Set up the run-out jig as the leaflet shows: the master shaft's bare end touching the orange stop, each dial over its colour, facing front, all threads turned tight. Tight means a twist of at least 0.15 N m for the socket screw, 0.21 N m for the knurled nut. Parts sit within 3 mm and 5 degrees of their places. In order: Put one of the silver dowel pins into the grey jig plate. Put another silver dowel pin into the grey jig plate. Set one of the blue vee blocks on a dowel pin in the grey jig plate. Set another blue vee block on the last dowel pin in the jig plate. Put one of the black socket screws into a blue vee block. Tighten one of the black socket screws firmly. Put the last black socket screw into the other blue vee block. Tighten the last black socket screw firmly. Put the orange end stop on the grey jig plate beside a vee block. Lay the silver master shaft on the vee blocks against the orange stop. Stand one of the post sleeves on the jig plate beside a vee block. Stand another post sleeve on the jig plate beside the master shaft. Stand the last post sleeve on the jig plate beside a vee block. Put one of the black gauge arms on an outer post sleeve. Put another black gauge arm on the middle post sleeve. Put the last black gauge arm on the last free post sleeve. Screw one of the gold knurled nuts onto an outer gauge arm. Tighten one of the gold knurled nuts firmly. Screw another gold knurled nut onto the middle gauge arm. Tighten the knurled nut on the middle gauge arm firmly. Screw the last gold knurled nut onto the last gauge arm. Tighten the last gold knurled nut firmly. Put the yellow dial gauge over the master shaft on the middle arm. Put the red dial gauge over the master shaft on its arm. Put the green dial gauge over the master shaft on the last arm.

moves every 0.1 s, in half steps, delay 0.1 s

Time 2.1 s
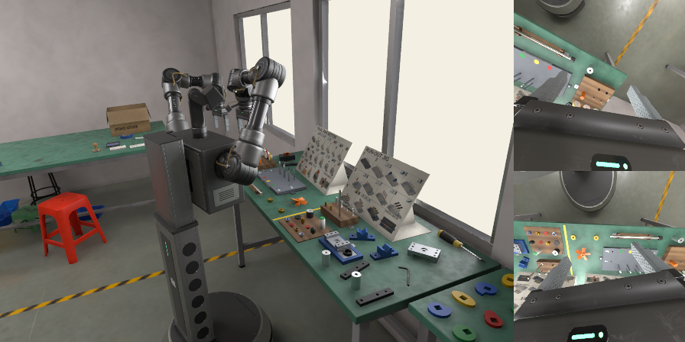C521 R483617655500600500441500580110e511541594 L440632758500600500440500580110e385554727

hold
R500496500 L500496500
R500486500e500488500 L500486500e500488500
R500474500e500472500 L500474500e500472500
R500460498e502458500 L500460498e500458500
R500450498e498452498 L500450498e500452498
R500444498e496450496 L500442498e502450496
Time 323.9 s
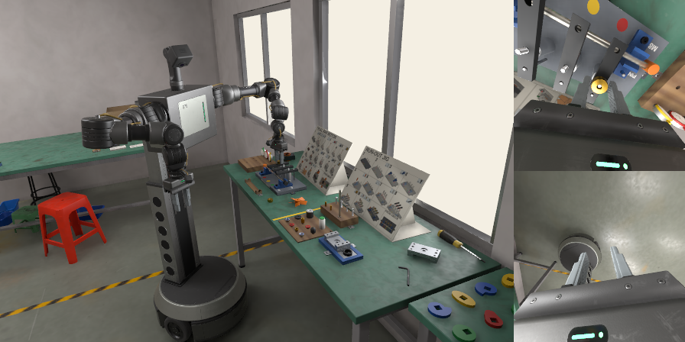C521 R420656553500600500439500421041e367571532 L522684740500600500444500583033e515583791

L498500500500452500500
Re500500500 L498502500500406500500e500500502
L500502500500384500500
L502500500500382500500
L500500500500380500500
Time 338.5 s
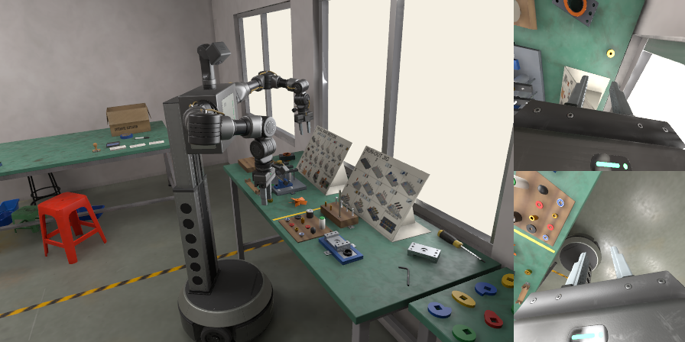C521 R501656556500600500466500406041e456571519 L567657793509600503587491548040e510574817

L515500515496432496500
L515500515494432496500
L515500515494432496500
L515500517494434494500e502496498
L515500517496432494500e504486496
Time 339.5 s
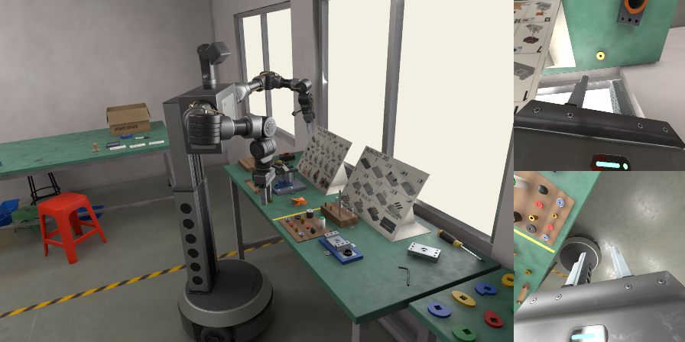C521 R501656556500600500466500406041e456571519 L575659801511599504488497599040e512576816

L508594510496466496500
L504608506498476496500
L500606504498488498500
L500596500500494498500
L500570500
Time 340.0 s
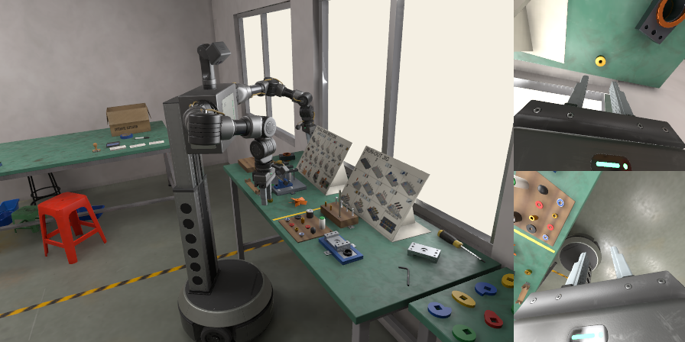C521 R501656556500600500466500406041e456571519 L576683802512599505464500593040e516587813

L500546500
L500520500
hold
hold
L500500500
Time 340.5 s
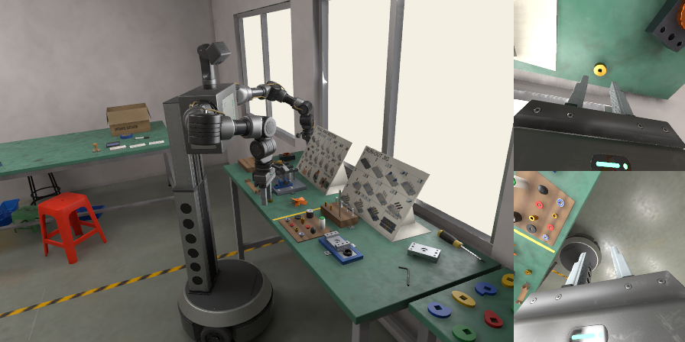C521 R501656556500600500466500406041e456571519 L576691803512599505464500593040e517590812

hold
L500512498
L500532498
L500550500e515520485
L500558502
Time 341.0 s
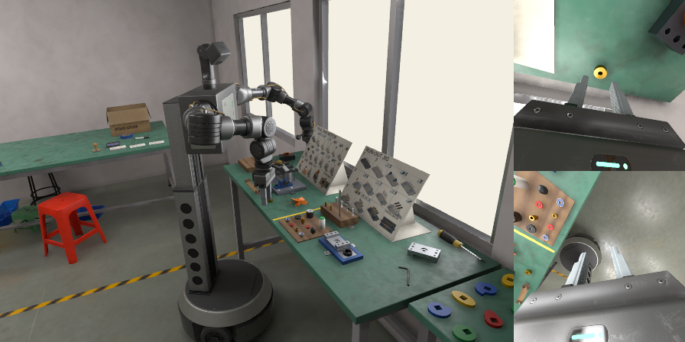C521 R501656556500600500466500406041e456571519 L576697802512599505464500593040e519593810

L500554500
L500540500
L500522498
L498510500
hold
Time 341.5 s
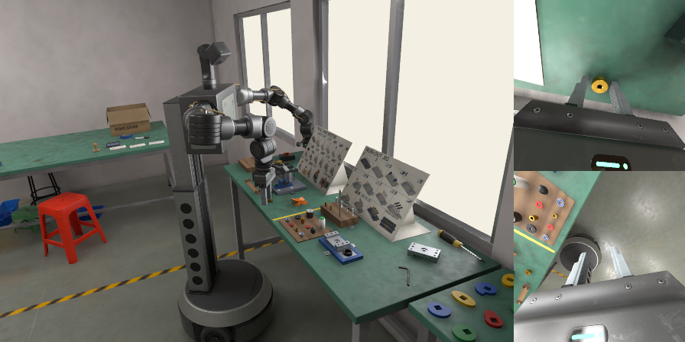C521 R501656556500600500466500406041e456571519 L576706802512599505464500593040e521598808

hold
L500500500500500500460
hold
hold
hold
hold
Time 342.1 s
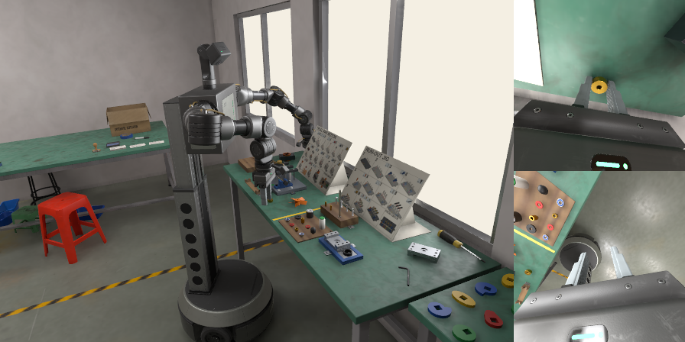C521 R501656556500600500466500406041e456571519 L576706802512599505464500593027e521598808

hold
L500486500
L500464500
L500434500
L500406500
L500392500e479442523
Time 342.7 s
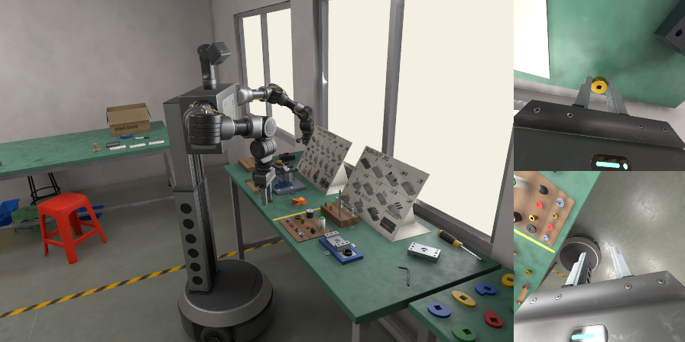C521 R501656556500600500466500406041e456571519 L576694802513599505464500593027e518591811

L500394500
L500414500
L500440500
L500466500
hold
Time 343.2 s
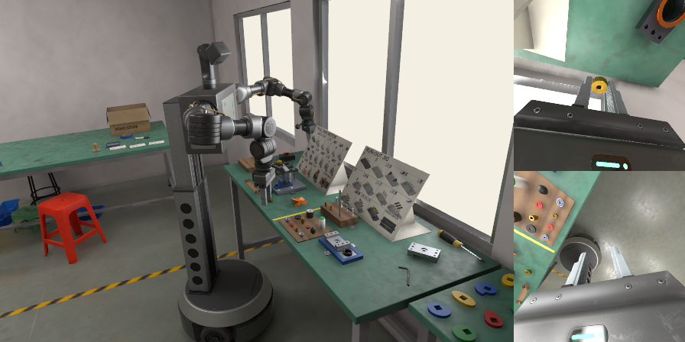C521 R501656556500600500466500406041e456571519 L576675803512599505464500593027e514583815

hold
hold
B497500500
B487500500
L498498500 B473500500
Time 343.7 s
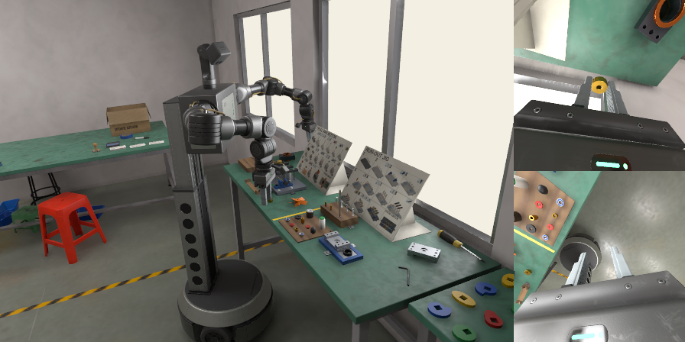C521 R500656556499600500466500406041e455571519 L575676803512599505464500593027e512582815

B460500499
B449500498
B441500499
B437500499
B437500500
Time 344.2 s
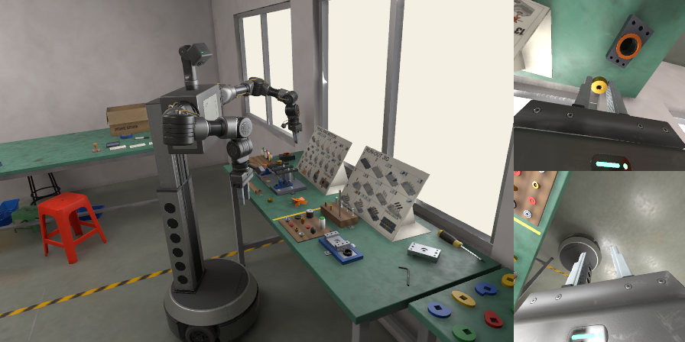C521 R472656561500600500466500406041e428571524 L547675808512599505464500593027e485582820

B440500500
B446500500
B457500500
B468500500
B481500500
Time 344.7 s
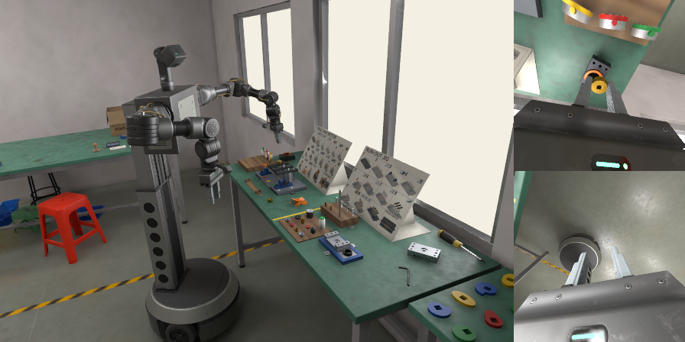C521 R446655565500600500466500406041e403571528 L522675812513599505464500593027e460582824

hold
hold
hold
hold
hold
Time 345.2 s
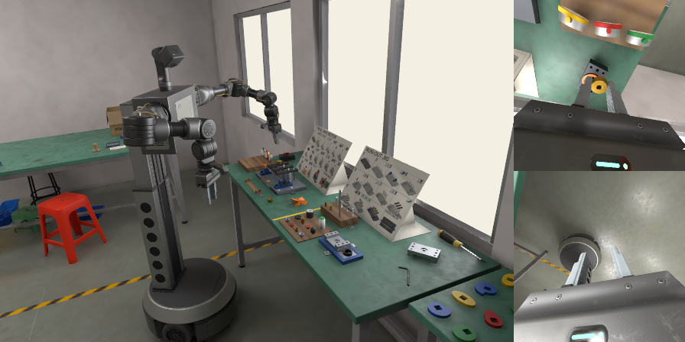C521 R446656565500600500466500406041e401571528 L522675812512599505464500593027e459582824

hold
hold
hold
L503486484500502500500
L502474466500506500500
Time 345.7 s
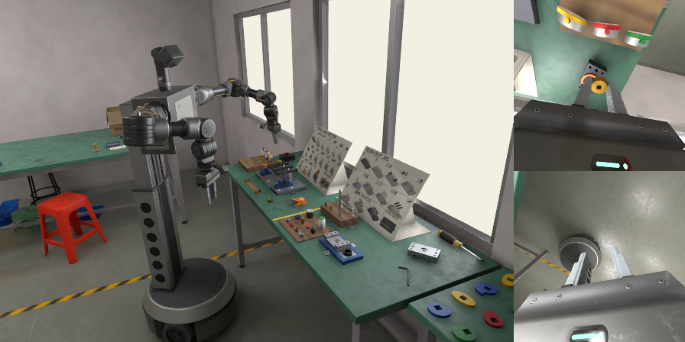C521 R446656565500600500466500406041e402571528 L521675811512599505464500593027e459582824

L504476430500512500500
L507490400500518502500
L510498379500522502500
L512500377500522502500e554494451
L510500377500520500500e555492445
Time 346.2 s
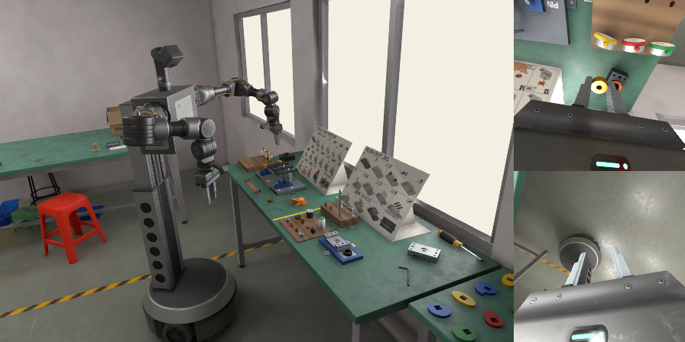C521 R446656565500600500466500406041e402571528 L523672787512599503479499598027e468581817

L508498377498520500500e555494441
L508500379498522500500e553498439
L510500379498522500500
L510500377500522500500
L510498377500520500500
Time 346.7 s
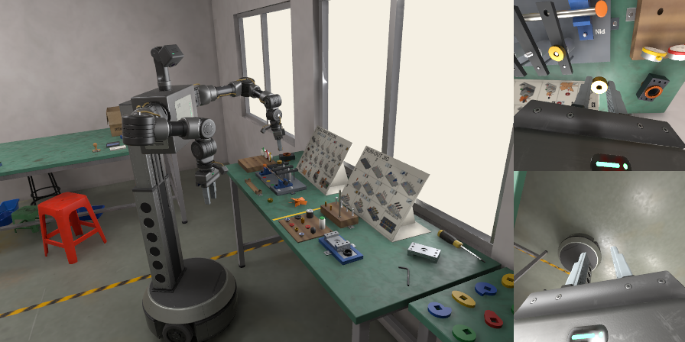C521 R446656565500600500466500406041e402571528 L525672757513599501497500600027e482580800

L510498377500522500500e550498411
L508502381498522500500e544498412
L509510393498520500500
L508524412500516498500
L505532444
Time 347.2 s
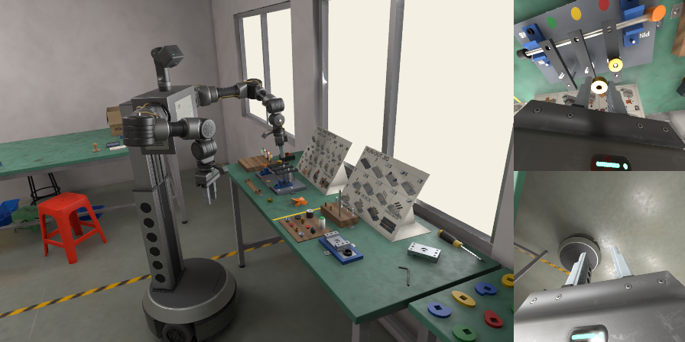C521 R446656565500600500466500406041e402571528 L527674728512599498514500599027e492582779

L501534478
L500522498498500500500
hold
hold
hold
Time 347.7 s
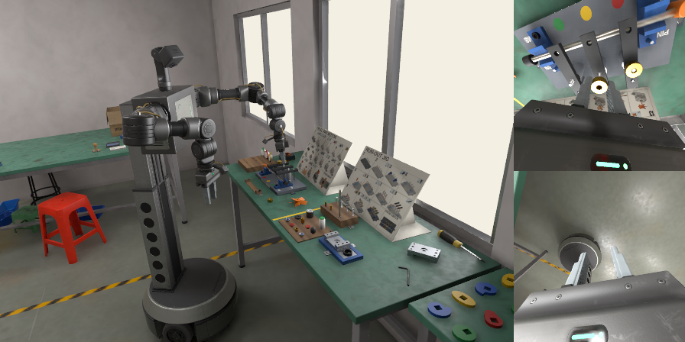C521 R446656565500600500466500406041e402571528 L528678726513599498515500599027e493585776

hold
hold
L498506500
L498514500
L498518500
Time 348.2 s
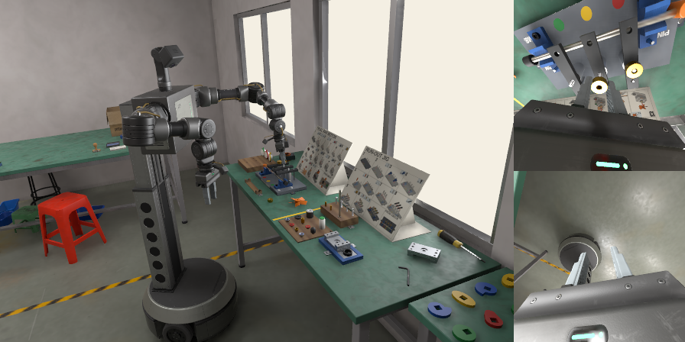C521 R446656565500600500466500406041e402571528 L527680725513599498515500599027e493586776

L500516500
L500514500
L500516500
hold
L500504500
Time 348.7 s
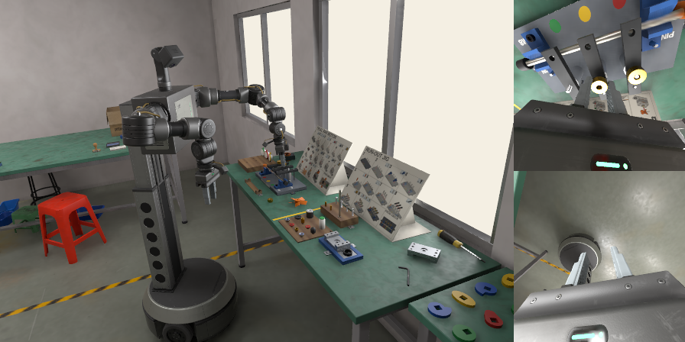C521 R446656565500600500466500406041e402571528 L527683726513599498515500599027e493588775

hold
hold
L500504500500500502510
L500504500500500502506
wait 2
L500498500502500504500
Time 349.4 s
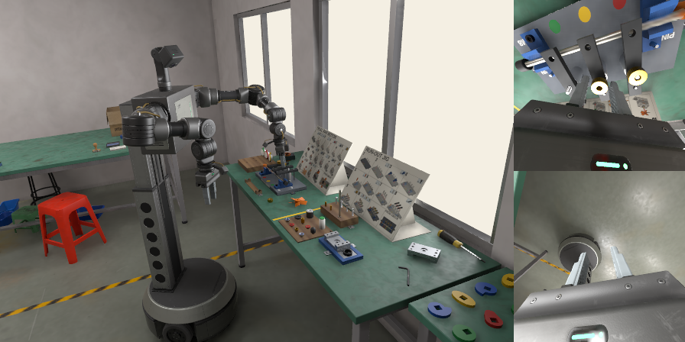C521 R446656565500600500466500406041e402571528 L527684725512599498515500599033e493589775

L500498500503500512500
L500498500503500516500
L500498500503500516500
L500498500503500512467
hold
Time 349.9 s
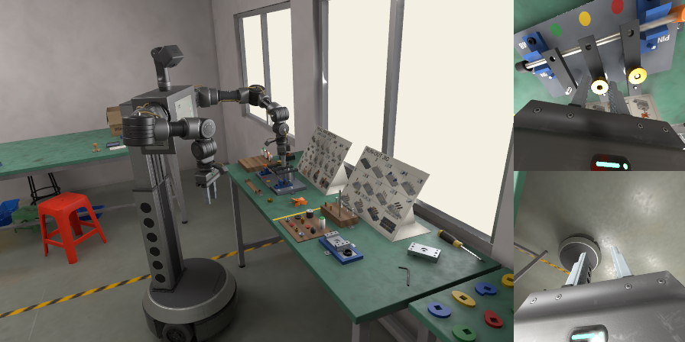C521 R446656565500600500466500406041e402571528 L527683725502600500515500599033e494588770

L498500500500500502500
L498500500
hold
hold
hold
hold
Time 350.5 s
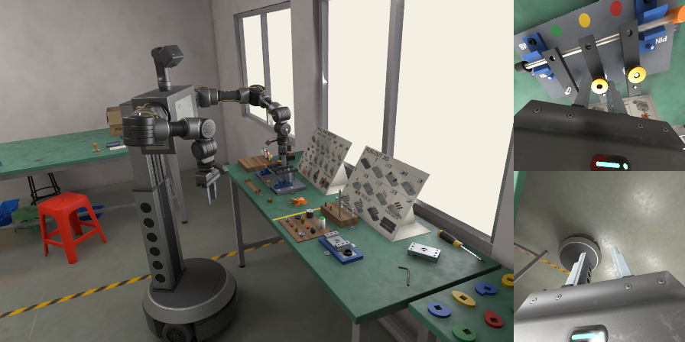C521 R446656565500600500466500406041e402571528 L527683726500600500515500599027e494588769

L498500500500546502500e500484494
L498500500500592502500
L498500500500618500500
L498500500500618500500e504476492
L498500502500618502500
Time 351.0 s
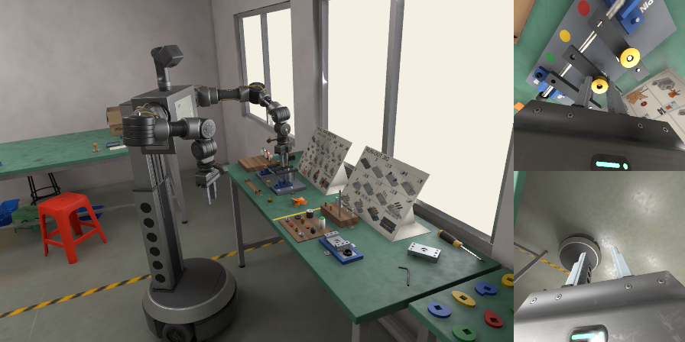C521 R446656565500600500466500406041e402571528 L527683725500600500576500565027e495584768

L498500502500618502500
L500500502500620500500e503470486
L500500502500620500500e502482492
L500500502500618500500
L500500502500618500500e500498502
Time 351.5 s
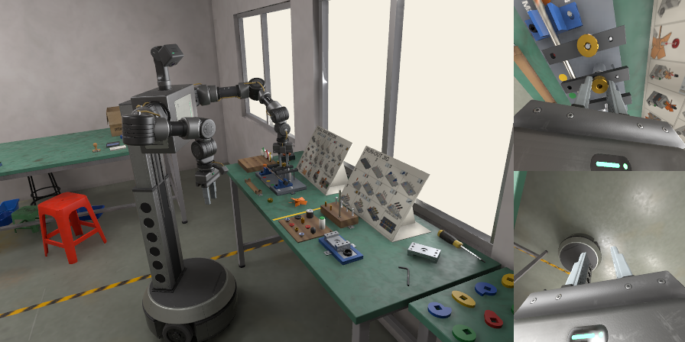C521 R446656565500600500466500406041e402571528 L527683725500600500595500468027e495579765

L502500502500618500500e500502502
L502500502500618500500
L502500502500620500500e500504500
L502500502500620500500
L502500502500620500500e500502502
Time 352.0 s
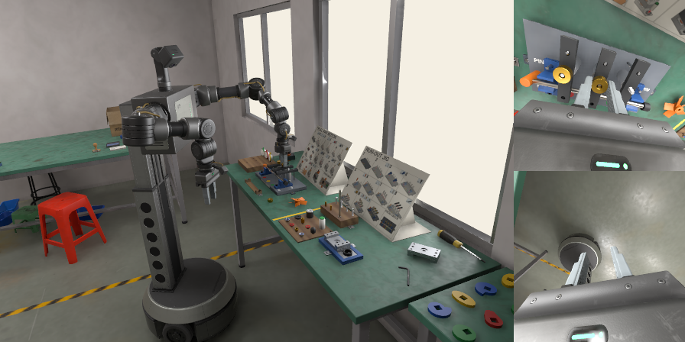C521 R446656565500600500466500406041e402571528 L527683725500600500521500402027e495579765

L502500500500620500500e500504498
L504500500500618500500
L504498500500618500500e502502502
L502498500500620500500
L502498498500618500500e500500500
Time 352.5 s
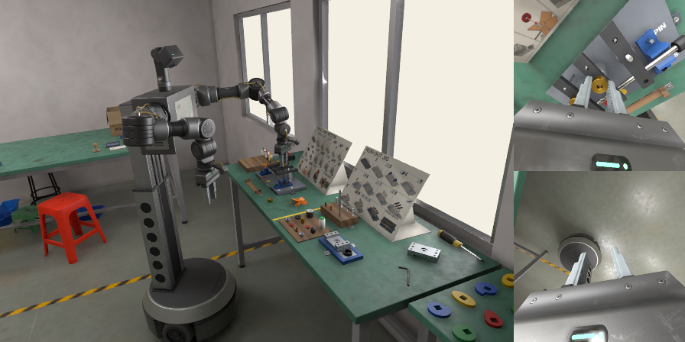C521 R446656565500600500466500406041e402570528 L527684726500600500426500432027e495579765

L502498498498618500500
L502498498498618500500e500498502
L502498498500620500500e500502502
L502498498498620500500
L500498498498618500500
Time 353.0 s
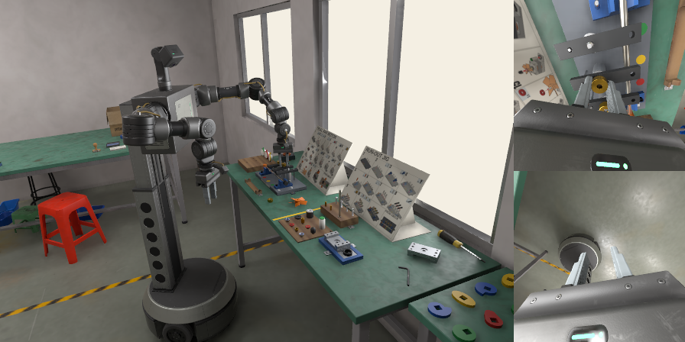C521 R446656565500600500466500406041e401572528 L527684726500600500404500528027e495579765

L500498498500612500510
L500498498500574500506
hold
hold
hold
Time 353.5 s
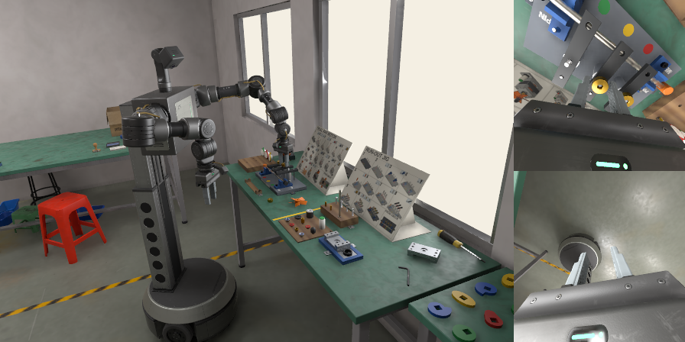C521 R446656565500600500466500406041e401572528 L527683725500600500432500573033e495575763

hold
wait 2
L498502500500452500500
L500502500500404500500
L500502500500380500500
L500502500500378500500
